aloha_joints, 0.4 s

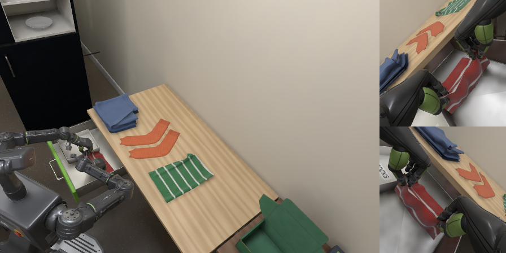R joints 66 13 -93 99 28 -86 98, 469 34 775, 1 6 -100, 99 -12 0, 0, tips 15 37 124, 21 51 126, 6 53 126, -12 47 122, -28 49 109. L joints 62 46 -77 87 80 -45 -10, 536 166 775, -5 -4 -100, -68 73 0, 0, tips 16 -32 124, 21 -46 124, 3 -45 124, -13 -47 121, -28 -49 109. Torso joints 369. Base. Camera -212 -708 2217, 67 20 -72, 42 -90 14
[1.075, 0.796, -1.337, 1.517, 1.398, -0.793, -0.168, 0.00, 0.016, -0.032, 0.124, 0.021, -0.046, 0.124, 0.003, -0.045, 0.124, -0.013, -0.047, 0.121, -0.028, -0.049, 0.109, 1.151, 0.227, -1.615, 1.721, 0.488, -1.509, 1.709, 0.00, 0.015, 0.037, 0.124, 0.021, 0.051, 0.126, 0.006, 0.053, 0.126, -0.012, 0.047, 0.122, -0.028, 0.049, 0.109, 0.369, 0.000, 0.000, 0.000]

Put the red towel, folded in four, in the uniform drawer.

[1.031, 0.833, -1.345, 1.557, 1.375, -0.754, -0.163, 0.00, 0.020, -0.069, 0.105, 0.018, -0.026, 0.113, 0.005, -0.037, 0.119, -0.013, -0.048, 0.122, -0.028, -0.049, 0.109, 1.131, 0.203, -1.661, 1.724, 0.459, -1.513, 1.763, 0.00, 0.020, 0.076, 0.103, 0.019, 0.027, 0.114, 0.005, 0.041, 0.120, -0.012, 0.047, 0.122, -0.027, 0.049, 0.109, 0.370, 0.000, 0.000, 0.001]
